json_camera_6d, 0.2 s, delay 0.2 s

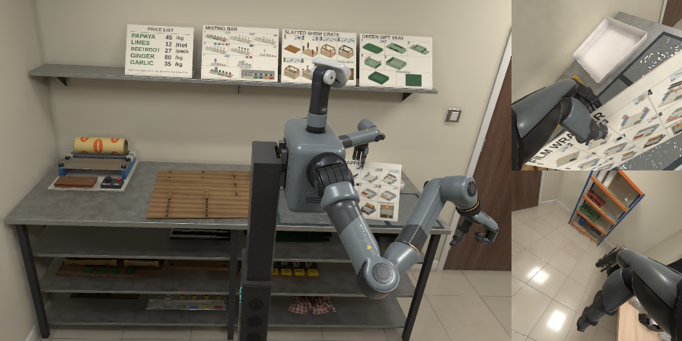R 661 222 1240, -6 90 44, 100 5 4, 71, tips 17 -13 122, 29 106 123, 6 44 75, -13 40 67. L 564 -34 2175, -9 99 10, -6 9 -99, 34, tips 17 -22 124, 26 -72 124, 6 -71 124, -15 -72 121. Base. Camera 1131, 6 -90 -43
{"right": {"position": [0.661, 0.222, 1.240], "rotation": [-0.016, -0.437, 0.899, 0.998, 0.046, 0.041], "gripper": 0.071, "thumb": [0.017, -0.013, 0.122], "index": [0.029, 0.106, 0.123], "middle": [0.006, 0.044, 0.075], "ring": [-0.013, 0.040, 0.067]}, "left": {"position": [0.564, -0.034, 2.175], "rotation": [0.994, 0.096, -0.055, -0.064, 0.093, -0.994], "gripper": 0.034, "thumb": [0.017, -0.022, 0.124], "index": [0.026, -0.072, 0.124], "middle": [0.006, -0.071, 0.124], "ring": [-0.015, -0.072, 0.121]}, "base": [0.000, 0.000, 0.000]}

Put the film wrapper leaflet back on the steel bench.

{"right": {"position": [0.661, 0.222, 1.240], "rotation": [-0.016, -0.437, 0.899, 0.998, 0.046, 0.041], "gripper": 0.071, "thumb": [0.017, -0.012, 0.122], "index": [0.029, 0.105, 0.123], "middle": [0.006, 0.044, 0.075], "ring": [-0.013, 0.041, 0.067]}, "left": {"position": [0.564, -0.034, 2.175], "rotation": [0.994, 0.096, -0.055, -0.064, 0.093, -0.994], "gripper": 0.022, "thumb": [0.017, -0.027, 0.124], "index": [0.026, -0.067, 0.124], "middle": [0.006, -0.064, 0.124], "ring": [-0.015, -0.064, 0.121]}, "base": [0.000, 0.000, 0.000]}
